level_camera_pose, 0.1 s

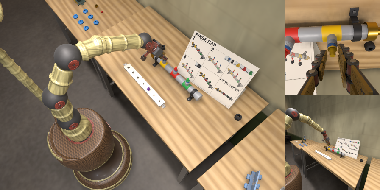R 56 1074 872, 40 87 30, -60 0 80, 24. Base. Camera 1208, -6 87 49, 100 7 0
R514768468540587530440500580024 B500500500

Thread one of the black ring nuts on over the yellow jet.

R512763471537588529437500578056
